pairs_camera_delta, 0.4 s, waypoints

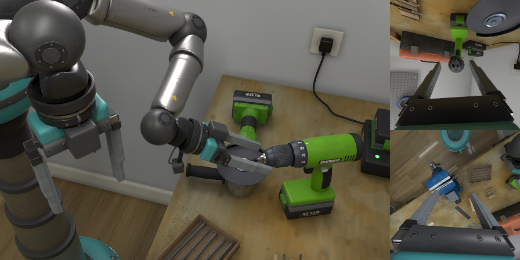R -142 76 574, -1 72 69, 81 -41 43, 80. L 135 57 900, 89 27 36, -15 -56 81, 72. Camera 859, 1 -72 -69

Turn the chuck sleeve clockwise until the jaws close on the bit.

L: position x=+16 y=+2 z=+5 rotation rx=-2.4 ry=+14.4 rz=-22.4
